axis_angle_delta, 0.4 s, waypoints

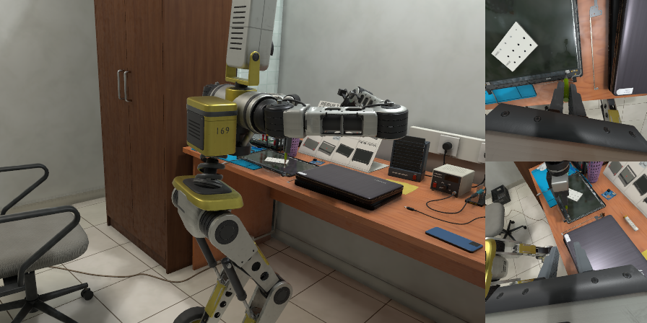R 379 -54 997, 0 71 -71, 100 0 0, 30. L 396 208 863, -1 3 -100, -15 -99 -3, 10. Base. Camera -632 -1185 1320, 48 83 -29, 87 -49 4

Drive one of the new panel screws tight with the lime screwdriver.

right position: 0.0 0.0 0.0
left position: -0.1 0.1 0.0; rotation: 0.01 -0.03 1.00 55.9; gripper: 0.0
